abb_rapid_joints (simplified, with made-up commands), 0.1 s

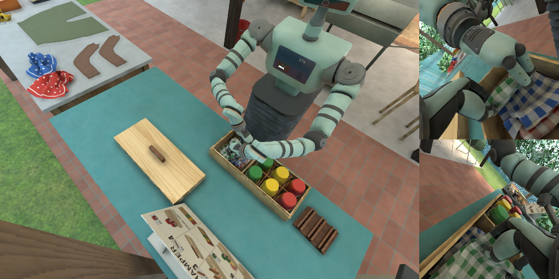R joints 61 19 -43 84 95 -87 -6, 487 56 854, 0 0 -100, 1 100 0, 0, tips 12 34 103, 17 46 104, 4 46 104. L joints 61 21 -26 67 104 -102 -25, 567 55 853, -1 0 -100, 2 100 0, 1, tips 14 -35 103, 18 -47 104, 3 -49 104. Torso joints 220. Base. Camera 1004 235 1646, -44 -33 -83, -68 73 7
T_ROB_R: MoveAbsJ [61.0,19.4,-43.4,84.0,95.1,-87.4,-5.9], v10, fine, tool0;
T_ROB_R: g_MoveTo 0.0;
T_ROB_R: Set_thumb [12.4,33.9,102.5];
T_ROB_R: Set_index [17.1,45.7,103.8];
T_ROB_R: Set_middle [3.8,46.1,103.9];
T_ROB_L: MoveAbsJ [60.5,21.4,-26.2,66.7,103.8,-102.1,-24.8], v10, fine, tool0;
T_ROB_L: g_MoveTo 0.5;
T_ROB_L: Set_thumb [13.5,-34.8,102.8];
T_ROB_L: Set_index [17.7,-47.0,104.1];
T_ROB_L: Set_middle [3.2,-48.8,104.0];
Set_torso [219.6];
Set_base [0.0,0.0,0.0];

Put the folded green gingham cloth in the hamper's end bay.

T_ROB_R: MoveAbsJ [60.5,17.6,-44.0,81.9,93.1,-85.8,-7.5], v100, fine, tool0;
T_ROB_R: Set_thumb [13.5,40.8,100.0];
T_ROB_R: Set_index [17.3,41.8,102.6];
T_ROB_R: Set_middle [3.9,45.2,104.0];
T_ROB_L: MoveAbsJ [59.2,21.8,-25.9,66.3,103.3,-101.6,-26.8], v100, fine, tool0;
T_ROB_L: g_MoveTo 0.0;
T_ROB_L: Set_thumb [13.5,-41.5,100.6];
T_ROB_L: Set_index [17.4,-42.2,102.2];
T_ROB_L: Set_middle [3.3,-46.6,103.2];
Set_base [-0.1,0.2,0.0];
